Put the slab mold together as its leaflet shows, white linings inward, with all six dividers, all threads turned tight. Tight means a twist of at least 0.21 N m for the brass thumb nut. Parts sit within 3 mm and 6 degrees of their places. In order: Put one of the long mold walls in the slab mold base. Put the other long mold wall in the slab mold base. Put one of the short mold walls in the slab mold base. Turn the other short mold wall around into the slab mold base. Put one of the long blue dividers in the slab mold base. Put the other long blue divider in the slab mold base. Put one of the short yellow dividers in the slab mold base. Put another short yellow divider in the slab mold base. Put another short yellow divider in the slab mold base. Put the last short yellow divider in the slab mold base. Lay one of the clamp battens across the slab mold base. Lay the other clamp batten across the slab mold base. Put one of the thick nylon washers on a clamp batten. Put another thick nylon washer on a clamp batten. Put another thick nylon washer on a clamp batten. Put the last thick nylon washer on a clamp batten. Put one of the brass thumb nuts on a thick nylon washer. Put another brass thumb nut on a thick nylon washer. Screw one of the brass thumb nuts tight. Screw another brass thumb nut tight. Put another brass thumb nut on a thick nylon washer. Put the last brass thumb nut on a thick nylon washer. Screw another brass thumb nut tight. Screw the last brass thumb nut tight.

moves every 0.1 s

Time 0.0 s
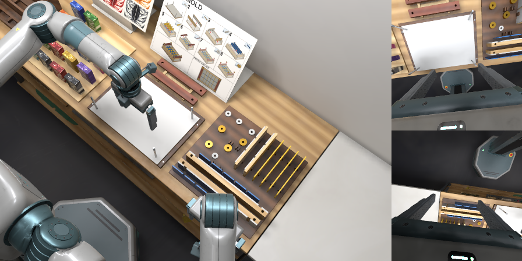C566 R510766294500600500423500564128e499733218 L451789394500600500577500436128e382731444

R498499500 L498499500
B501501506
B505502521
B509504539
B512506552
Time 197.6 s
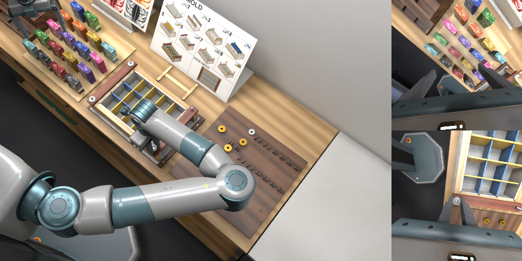C566 R462816375500600500564500577023e523740317 L359790481500600500598500521128e277734458

R499507499
R499507499
R499507499
R499507499
R499505499
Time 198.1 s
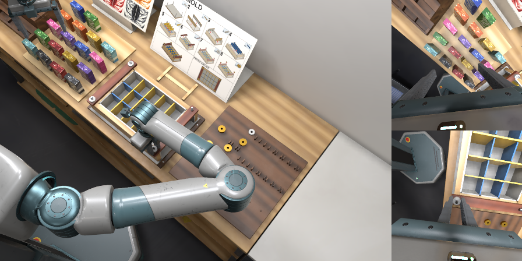C566 R462819375500600500564500577023e523742317 L359790481500600500598500521128e277734458

R499503499
hold
hold
R500500499500500500515
hold
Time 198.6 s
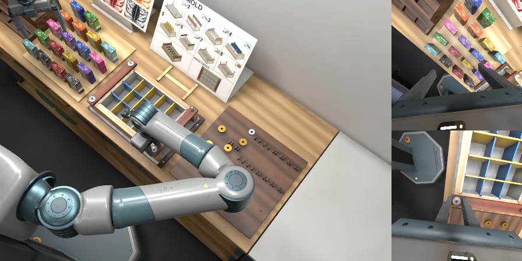C566 R462819375500600500564500577031e523743317 L359790481500600500598500521128e277734458

hold
hold
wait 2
R499490499
R501481500
R513472503
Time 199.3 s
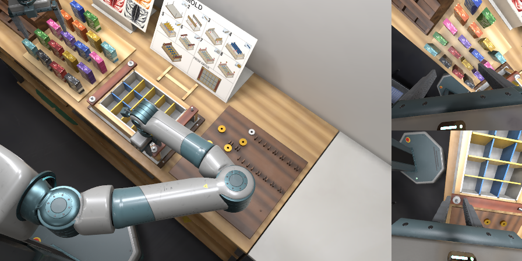C566 R462816375500600500564500577038e523742317 L359790481500600500598500521128e277734458

R528471507e503481484
R544482512
R555495515
R562506517
R565510517
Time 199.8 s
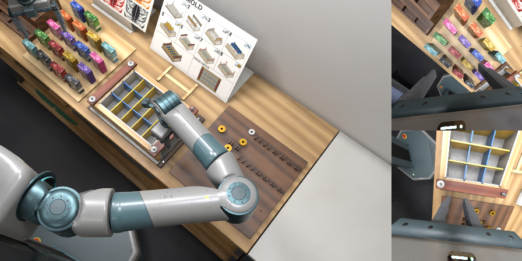C566 R481812381499600500564501577038e524738308 L359790481500600500598500521128e277734458

R566512518
R565512518
R565512518
R565512518e500501503
R566512518
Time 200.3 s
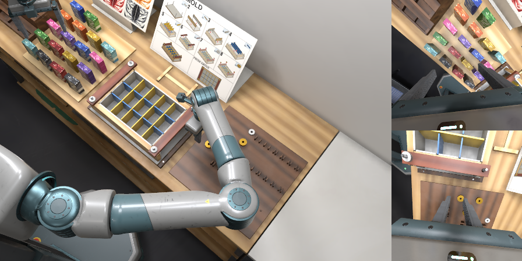C566 R507817388499600499564501577038e524740305 L359790481500600500598500521128e277734458

R566512518
R566512518
R565512518
R565511518
R564512518
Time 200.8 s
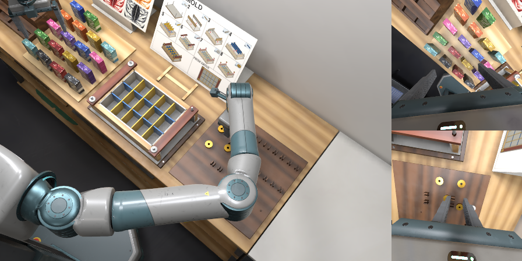C566 R534822396499600499564501577038e524741311 L359790481500600500598500521128e277734458

R562512518
R557512517
R542513513
R527515508
hold
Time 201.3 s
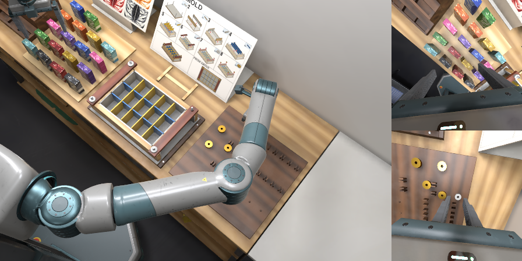C566 R552827401499600500564501577038e522745322 L359790481500600500598500521128e277734458

R505506501
hold
hold
hold
hold
R498506499
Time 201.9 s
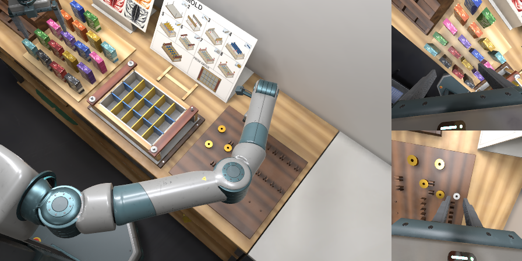C566 R554829401500600500564500577038e521746323 L359790481500600500598500521128e277734458

R498514499
R499522499
R499525500
R500523500
R499519499
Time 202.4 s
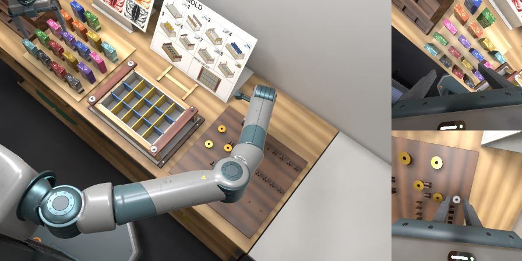C566 R554838401500600500564500577038e521749325 L359790481500600500598500521128e277734458

R499511499
hold
hold
hold
hold
R499499499500500500462
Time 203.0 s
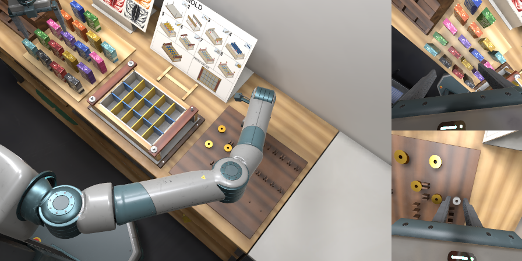C566 R554840401500600500564500577038e520751325 L359790481500600500598500521128e277734458

hold
hold
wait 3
R496490500
R491482501
R477473505e502485497
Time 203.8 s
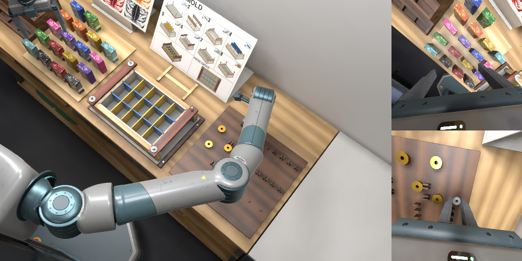C566 R553838402500600500564500577023e521750325 L359790481500600500598500521128e277734458

R461470508
R449468511
R443469512
R441468513
R440468513
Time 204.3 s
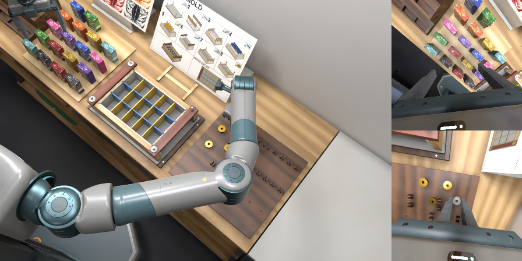C566 R535827406501600500564499577023e522744322 L359790481500600500598500521128e277734458

R439468513
R439468513500500501500
R439468514e496486519
R440469513e495485522
R442472512
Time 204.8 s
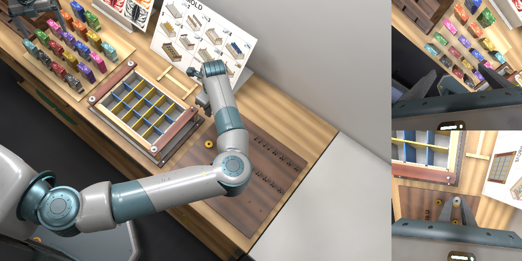C566 R511814412501600500564499577023e521738327 L359790481500600500598500521128e277734458

R447478511
R460491508
R475504505
R488509501
hold
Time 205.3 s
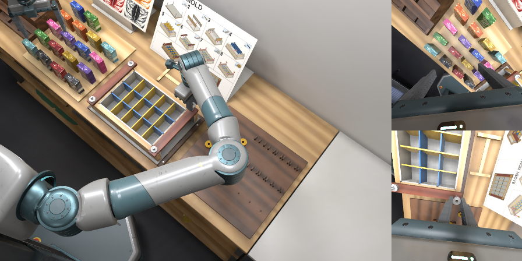C566 R496811415500600500564500577023e519737333 L359790481500600500598500521128e277734458

hold
hold
hold
hold
R500501499
R500503499
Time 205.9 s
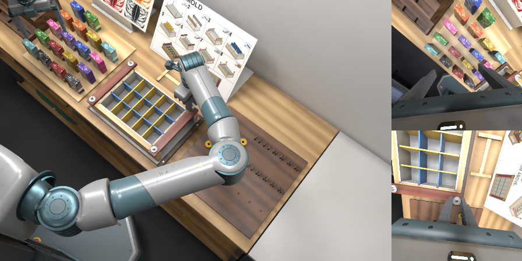C566 R495812415500600500564500577023e519737333 L359790481500600500598500521128e277734458

R500505499
R500506499
R500507499
R499507499
R499507499
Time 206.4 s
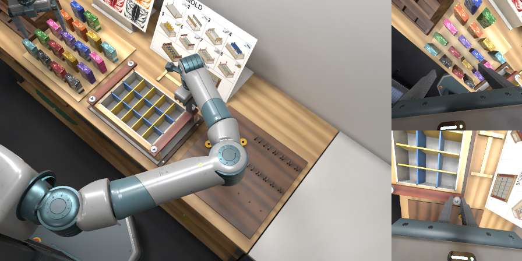C566 R495815415500600500564500577023e519739333 L359790481500600500598500521128e277734458

R499507499
R500507499
R500507499
R500507499
R499506499
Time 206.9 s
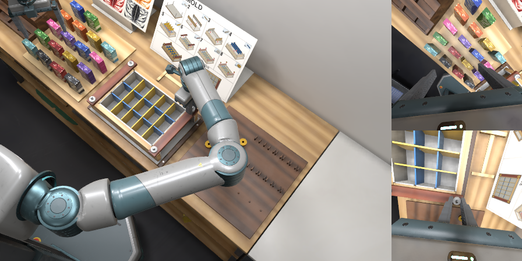C566 R495818415500600500564500577023e519740333 L359790481500600500598500521128e277734458

R499506499
hold
hold
hold
R500500499500500500515
hold
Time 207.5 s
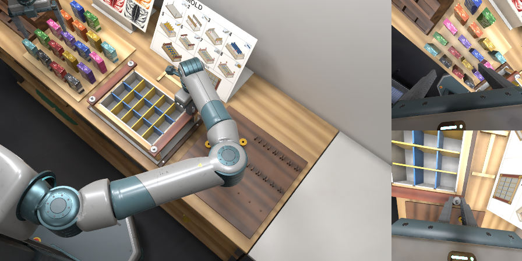C566 R495819415500600500564500577023e519741333 L359790481500600500598500521128e277734458

hold
hold
R499499499
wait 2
R500491499
R501482499
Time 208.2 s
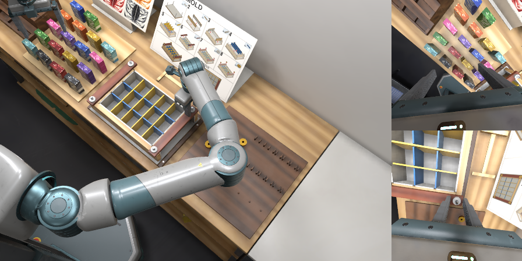C566 R495819415500600500564500577038e519741333 L359790481500600500598500521128e277734458

R508471496500499500500
R518469492500497500504
R531485486500495500500
R542506483500493500500e506500479
R548524480500492500500
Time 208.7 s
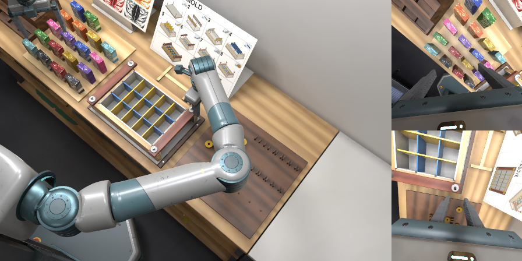C566 R503812412500600500560500580042e521738328 L359790481500600500598500521128e277734458

R550531480500491500500
R548532480500491500500
R543531482500492499500
R531528486
R519522492501497499500
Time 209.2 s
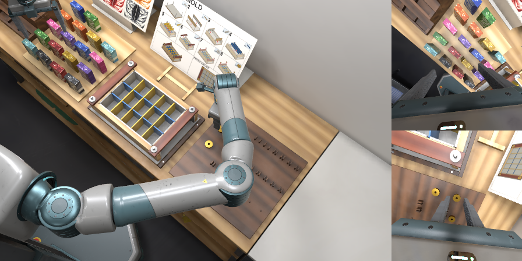C566 R523826405500600500551500586042e522742321 L359790481500600500598500521128e277734458

R509514496
hold
R500502499
hold
hold
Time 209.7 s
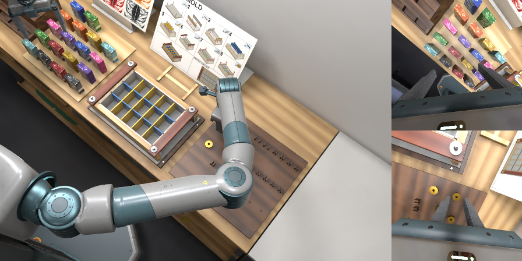C566 R524829404500600500550500587042e522744320 L359790481500600500598500521128e277734458

hold
R499506499
R499514499
R499522499
R499525499
R499523499
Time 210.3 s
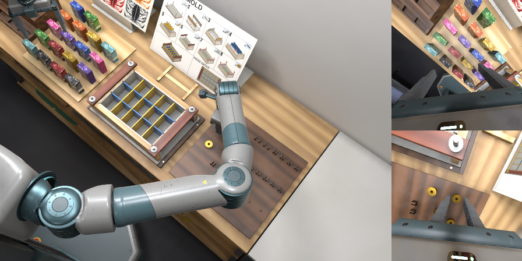C566 R524835404500600500550500587042e522747320 L359790481500600500598500521128e277734458

R499519499
R499511500
hold
R500501499
hold
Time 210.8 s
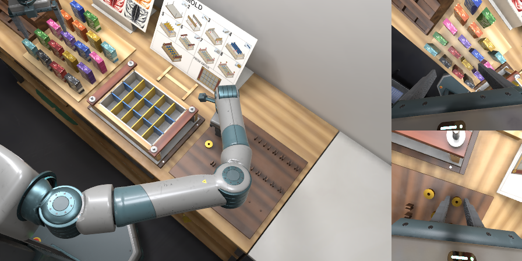C566 R524840404500600500550500587042e522749321 L359790481500600500598500521128e277734458

hold
hold
R499499499500500500460
R499499499500500500460
R499499499500500500470
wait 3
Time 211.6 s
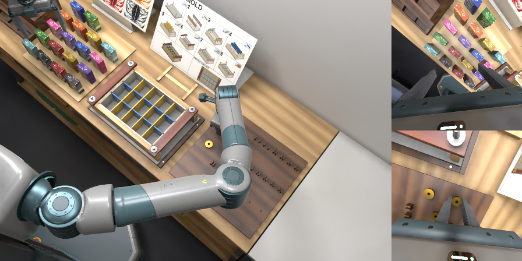C566 R524840404500600500550500587029e522749321 L359790481500600500598500521128e277734458

R499489499
R499477500
R499458500500499500500e502480499
R496445501500497500500
R488438507500492500500
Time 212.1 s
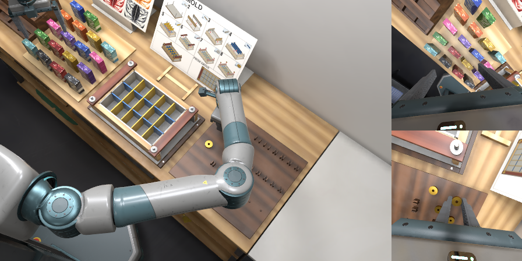C566 R524830404500600501549499587029e522744320 L359790481500600500598500521128e277735458

R477439514499484500500
R464451523499475500500
R453463531499467500500
R446476536500462500500
R443482538500459500500
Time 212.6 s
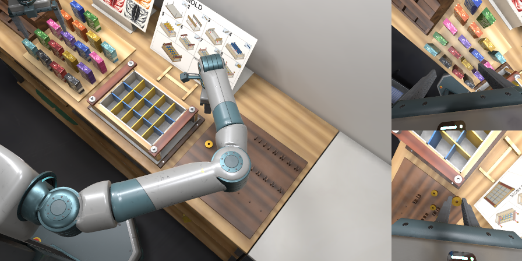C566 R508811415500600500511500599029e521737329 L359790481500600500598500521128e277735458

R441485539500458500500e483493550
R441487539500458500500e480493552
R441487539500458500500e478493551
R441488539500458500500e475496552
R441487539501458500500e472497553
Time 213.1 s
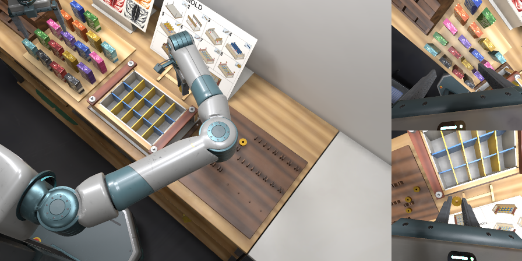C566 R485806431500600500454500589029e513734348 L359790481500600500598500521128e277734458

R441488539501458500500e469497553
R442488539501458500500e466494552
R442487539501458500500e464495550
R442487539500458500500e460495550
R441487539500458500500
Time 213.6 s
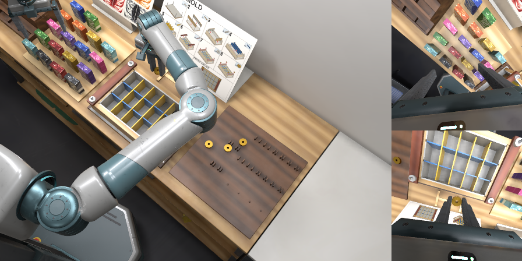C566 R462801448500600500412500548029e500732368 L359790481500600500598500521128e277734458

R441488538501458500500
R442490538501458500500
R446497536501460500500
R451506532501464500500
R463519524501472500500
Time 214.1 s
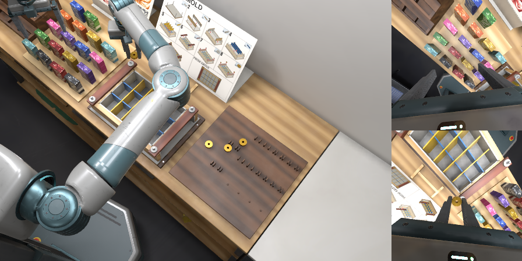C566 R441799461500600499400500499029e482731386 L358790481500600500598500521128e277734458

R474529516501481500500
R486532508501489500500
R493528503
R498518501
hold
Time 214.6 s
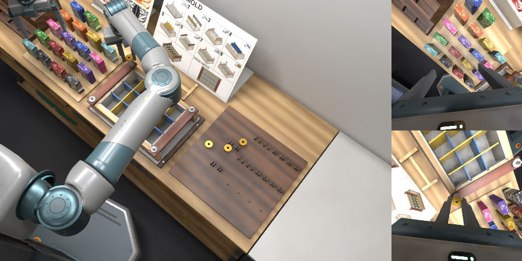C566 R434811466500600500402500481029e475738391 L359790481500600500598500521128e277734458

hold
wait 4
R501499498
R502499497
hold
hold
